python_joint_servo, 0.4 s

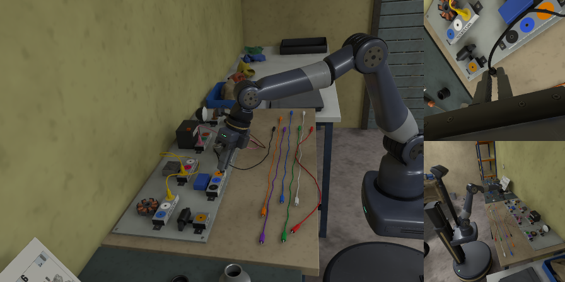R joints -23 35 62 3 60 44, 609 249 142, 35 20 -92, -31 -90 -31, 12. Torso joints 392. Base. Camera 372 1089 684, 26 -85 -46, -96 -24 -11
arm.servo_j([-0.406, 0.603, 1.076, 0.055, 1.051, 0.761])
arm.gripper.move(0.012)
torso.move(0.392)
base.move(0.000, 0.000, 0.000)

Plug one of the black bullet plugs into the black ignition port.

arm.servo_j([-0.389, 0.568, 1.189, -0.071, 0.866, 0.562])
arm.gripper.move(0.000)
